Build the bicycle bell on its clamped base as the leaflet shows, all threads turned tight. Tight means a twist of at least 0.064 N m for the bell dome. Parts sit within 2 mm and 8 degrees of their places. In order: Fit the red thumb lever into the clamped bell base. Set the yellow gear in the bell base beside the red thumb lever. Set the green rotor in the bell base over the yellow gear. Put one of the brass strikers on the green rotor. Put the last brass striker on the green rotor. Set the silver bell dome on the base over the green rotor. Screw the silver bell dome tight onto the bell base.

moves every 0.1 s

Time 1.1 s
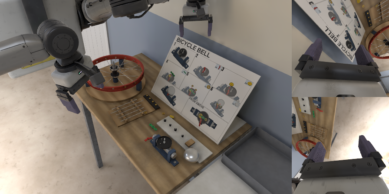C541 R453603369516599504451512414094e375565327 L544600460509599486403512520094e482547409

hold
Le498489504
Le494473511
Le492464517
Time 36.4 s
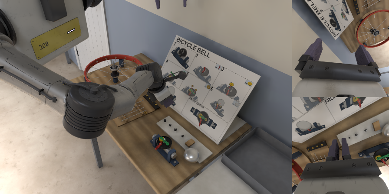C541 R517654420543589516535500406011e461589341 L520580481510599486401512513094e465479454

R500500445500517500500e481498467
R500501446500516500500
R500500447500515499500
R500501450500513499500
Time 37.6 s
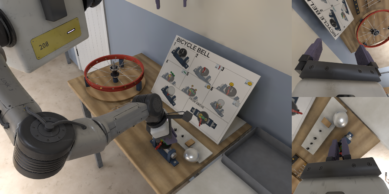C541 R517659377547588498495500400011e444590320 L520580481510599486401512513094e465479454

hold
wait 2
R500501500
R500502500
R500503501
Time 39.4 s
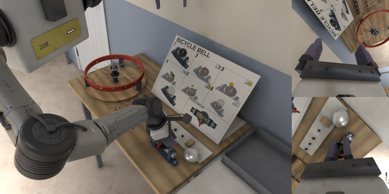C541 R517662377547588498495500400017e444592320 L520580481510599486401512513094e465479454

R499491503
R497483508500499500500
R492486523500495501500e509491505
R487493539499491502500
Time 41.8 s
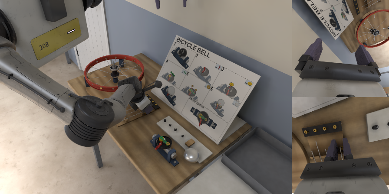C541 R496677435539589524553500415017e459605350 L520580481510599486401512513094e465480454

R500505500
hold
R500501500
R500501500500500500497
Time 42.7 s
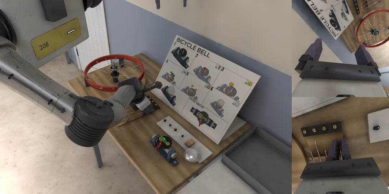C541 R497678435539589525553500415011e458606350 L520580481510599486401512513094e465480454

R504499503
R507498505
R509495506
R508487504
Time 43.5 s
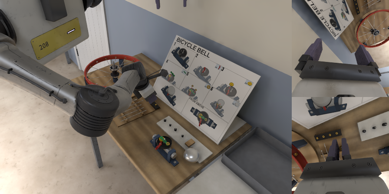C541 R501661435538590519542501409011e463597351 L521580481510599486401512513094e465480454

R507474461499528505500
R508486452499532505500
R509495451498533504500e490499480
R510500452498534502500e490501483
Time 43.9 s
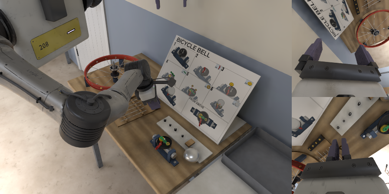C541 R504655417537593501501501400011e459595341 L520580481510599486401512513094e465480454

R510501452498534499500e490503485
R509501451498533497500e489504484
R509500451497531496500
R508501455497527496500
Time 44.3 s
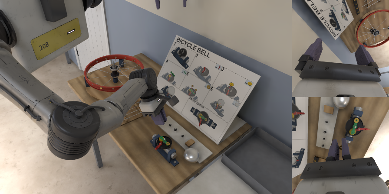C541 R509655393534591478448499415011e454596334 L520580481510599486401512513094e465480454

R507503461498521496500
R505507470499514497500
R504510480499509498500
R503508491
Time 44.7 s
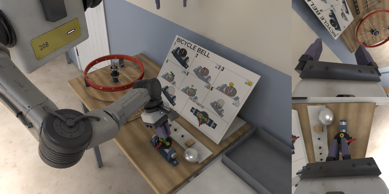C541 R511659381533589469432500427011e450598330 L520580481510599486401512513094e465480454

R501504498500501499500
hold
R500501500
R500501500
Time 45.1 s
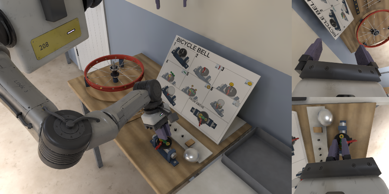C541 R511659381533589469432500427011e450599330 L520580481510599486401512513094e465480454

hold
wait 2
R499501501
R498502502
R498503502
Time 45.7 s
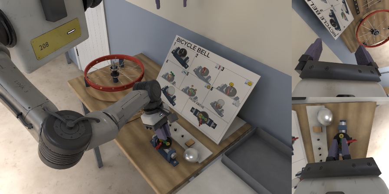C541 R510660381533589469432500427011e450599330 L520580481510599486401512513094e465480454

R499503501
R500504500
R500505500
R500503500
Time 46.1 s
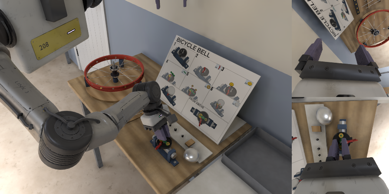C541 R510662381533589469432500427011e450600330 L520580481510599486401512513094e465480454

hold
hold
hold
hold
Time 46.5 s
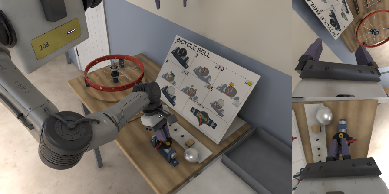C541 R510662381533589469432500427011e450600331 L520580481510599486401512513094e465480454

R500500500500500500506
hold
hold
hold
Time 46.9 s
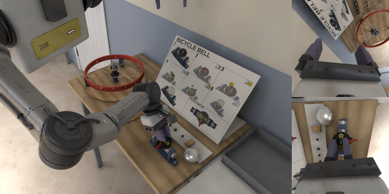C541 R510662381533589469432500427017e450600331 L520580481510599486401512513094e465480454

hold
hold
R504494499500499501540
R508489497499497502540
R514493495499487505540
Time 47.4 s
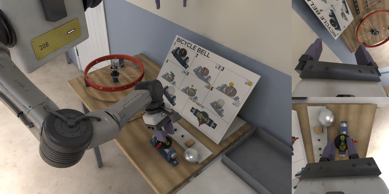C541 R513659381533590470435498424039e450598330 L521580481510599486401512513094e465480454

R517501495500477509535
R517505495499472510500e505485499
R515506496499471509500e505487500
R514505497500470508500e504489499
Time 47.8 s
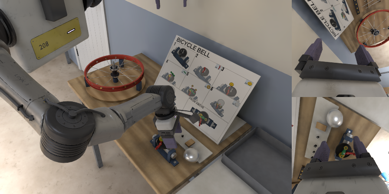C541 R519661379530594481468491406068e453593330 L521580481510599486401512513094e465479454

R512505497501470507500
R513503496501470506500
R513504496500470505500
R513505497501470504500
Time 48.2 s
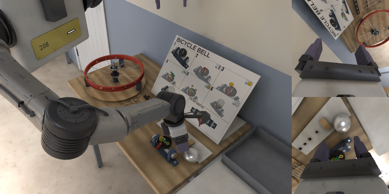C541 R525663377526597496519491402070e454590330 L521580481510599487401512513094e465480454

R513505497501469503500
R514504496502469502500
R515505496502470501500
R516509496502472500500
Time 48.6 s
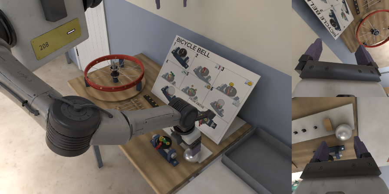C541 R532666375521597510560495420070e455591333 L520580481510599486401512513094e465480454

R516512496502477500500
R510516497501486500500
R504517498
R500512499
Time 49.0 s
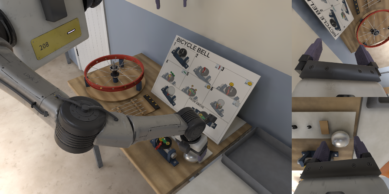C541 R535672374519597515573496432070e457596338 L520580481510599487401512513094e465480454

R500504500
hold
hold
R500507500501500499500
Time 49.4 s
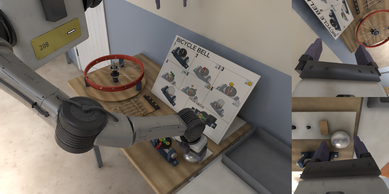C541 R536673374519597515573496432070e457596338 L520580481510599486401512513094e465480454

R500513500501500498500
R499513500
R500509500500500499496
R500505500
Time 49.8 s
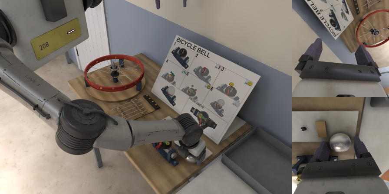C541 R536678374521596516573495432070e456600340 L520580481510599486401512513094e465480454

hold
hold
R500500500500500500496
R500500500500500500496
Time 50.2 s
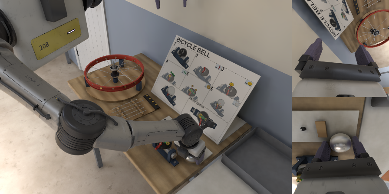C541 R535678374521596516573495432063e456600340 L520580481510599486401512513094e465480454

R500500500500500500496
R500500500500500500496
R500500500500500500496
R500500500500500500496
hold
R500500500500500500496
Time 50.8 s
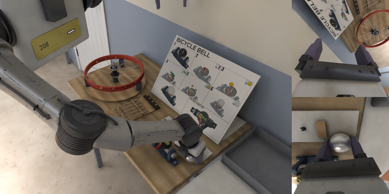C541 R535678374521596516573495432056e456600340 L520580481510599486401512513094e465480454

R500498500500500500496
R500490500500500500505
R500480499500499500500
R500471499498492500500
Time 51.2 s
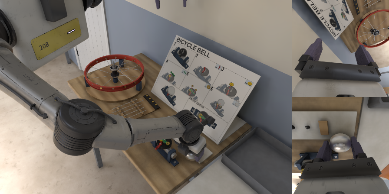C541 R535674374521596516573495432056e456597338 L520580481510599487401512513094e465480454

R499467500495483499500
R496472501492470498500
R494479501490461498500
R492484502490457498500
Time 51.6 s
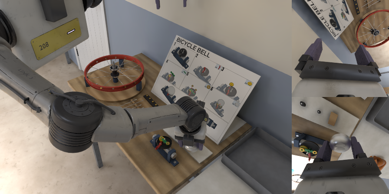C541 R533661374517598513596486477056e457589334 L520580481510599486401512513094e465480454

R490486503490456498500
R488489503491455499500
R488491503491455499500
R487494503492455499500
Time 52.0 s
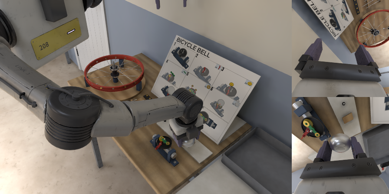C541 R528656376512599509588485545056e457584332 L520580481510599486401512513094e465480454

R486496503492455500500
R485498503493455501500e502490499
R485498504494455501500
R484499505494455501500
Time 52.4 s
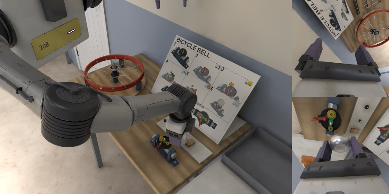C541 R522655377507600505540493591056e457579330 L521580481510599486401512513094e465480454

R483501504494455501500
R482501504495455502500
R482502505496456503500
R483505505497462503500
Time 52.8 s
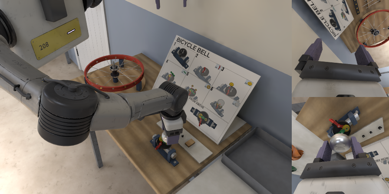C541 R514656379502600501475500597056e457577329 L520580481510599486401512513094e465480454

R484506504498470502500
R490505502499483501500
R497503500
R501502500
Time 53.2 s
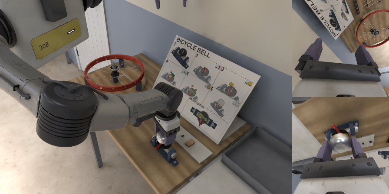C541 R510658380500600500455500589056e456578329 L520580481510599486401512513094e465480454

hold
R500501500
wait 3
R500500500
R500501500
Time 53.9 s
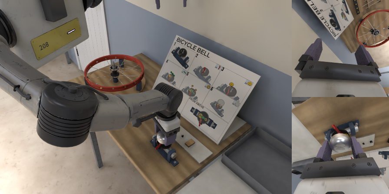C541 R510658380500600500455500589056e456578329 L520580481510599486401512513094e465480454

R500503500
R500503500
R500503501
R500504500
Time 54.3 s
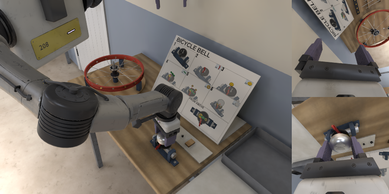C541 R510660380500600500455500589056e456579329 L520580481510599486401512513094e465480454

R500504500
R500504500
R500504500
R500504500
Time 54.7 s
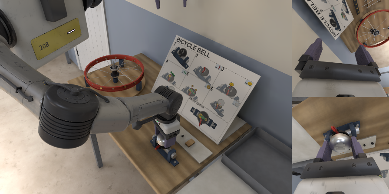C541 R510662380500600500455500589056e456580330 L520580481510599486401512513094e465480454

R500504500
R500505500
R500504500
hold
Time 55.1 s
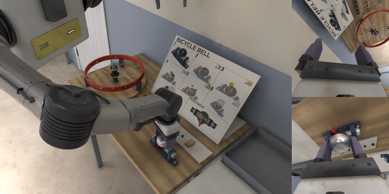C541 R510663380500600500455500589056e456581330 L520580481510599486401512513094e465480454

hold
R500501500500523500500
R500501500500547500500
R500501500500557500500e499503500
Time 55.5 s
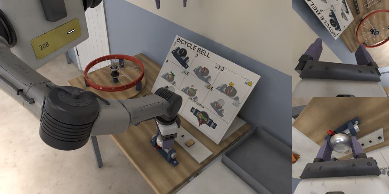C541 R510663380500600500477500597056e456582330 L520580481510599486401512513094e465480454

R500501500500557500500
R500501500500557500500
R500501500500557500500
R500501500500557500500
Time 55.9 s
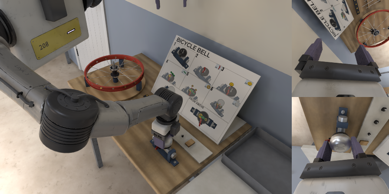C541 R510663380500600500559500581056e455584330 L520580481510599486401512513094e465480454

R500501500500557500500
R500501500500557500500
R500501500500557500500
R500501500500557499500
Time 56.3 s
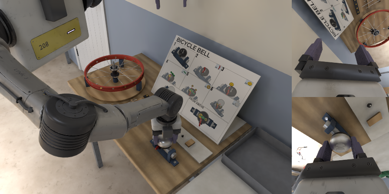C541 R510663380500600500600501508056e454587329 L520580481510599486401512513094e465480454

R500501500500556499500e498505499
R499501500500556500500
R499501500500557500500
R499501500500557500500
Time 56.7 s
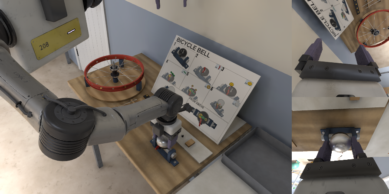C541 R510663380500600500563500423056e453590329 L521580481510599486401512513094e465480454

R499501500500557500500
R499501500500557500500
R499501500500556500500
R499500500500557500500
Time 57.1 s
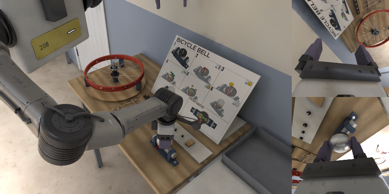C541 R510663380500600500483500401056e451594329 L521580481510599486401512513094e465480454

R499500500500557500500
R500500500500557500500e497507501
R500500500500557500500
R500500500500557500500
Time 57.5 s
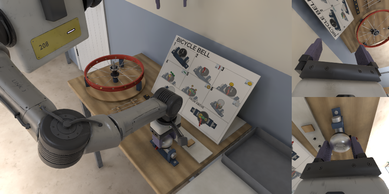C541 R510663380500600500414500449056e450598329 L520580481510599486401512513094e465479454

R500500500500556500500
R500500500500556500500
R500500500500553500510
R500500500500533500500
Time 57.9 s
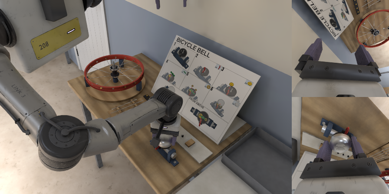C541 R510663380500600500404500529056e447603330 L520580481510599486401512513094e465479454

R500500500500512500500
hold
hold
hold
hold
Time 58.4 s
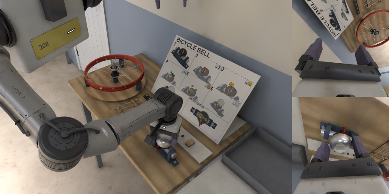C541 R510663380500600500408500539066e447604330 L520580481510599486401512513094e465479454

hold
R500500500500476500500
R500500500500453500500
R500500500500445500500e506486497
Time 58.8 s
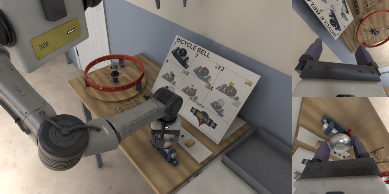C541 R510664380500600500400500495066e448602330 L520580481510599486401512513094e465479454

R500500500500445500500
R500500500500444500500
R500500500500444500500
R500500500500445501500
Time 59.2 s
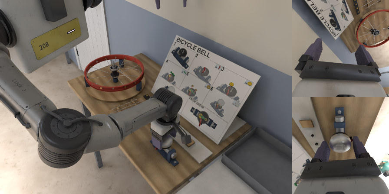C541 R510664380500600500437500422066e450597329 L520580481510599487401512513094e465480454

R500499500500445501500
R500500500500445500500
R500500500500444500500
R499500500500444500500
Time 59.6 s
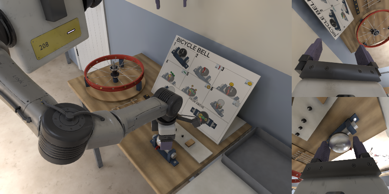C541 R510663380500600500506500400066e452593329 L520580481510599486401512513094e465480454

R500500500500444500500
R500500500500445500500
R500500500500445500500
R500499500500444501500
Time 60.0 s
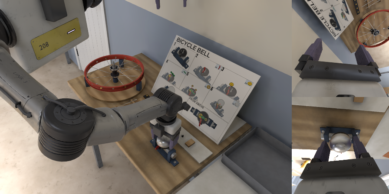C541 R510663380500600500584500446066e453589329 L520580481510599486401512513094e465480454

R500499500500444501500e504489501
R500500500500445500500
R500500500500445500500
R500500500500444500500
